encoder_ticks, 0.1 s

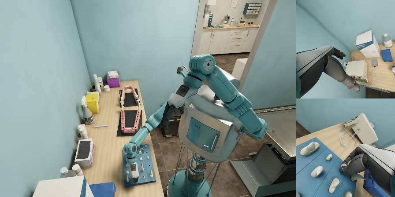R joints 36 24 -27 68 59 -65 -45, 534 -210 40, 0 0 -100, 60 80 0, 0, tips 15 36 125, 16 58 126, 6 44 69. L joints 139 -15 -66 18 71 -102 33, 485 -5 693, 8 0 -100, -100 0 -8, 96, tips 15 12 123, 21 -106 124, 4 -106 125. Torso joints 487. Base. Camera 873 234 1108, -59 -56 -58, -69 73 -1
2456,2324,1739,2826,2721,1313,1538,0,15,36,125,16,58,126,6,44,69,3628,1873,1293,2254,2853,886,2420,96,15,12,123,21,-106,124,4,-106,125,487,0,0,2048

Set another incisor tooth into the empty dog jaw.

2454,2328,1740,2839,2719,1306,1547,0,16,44,123,17,51,124,6,44,67,3628,1874,1293,2255,2853,886,2421,96,15,12,123,21,-106,124,4,-106,125,487,0,0,2048
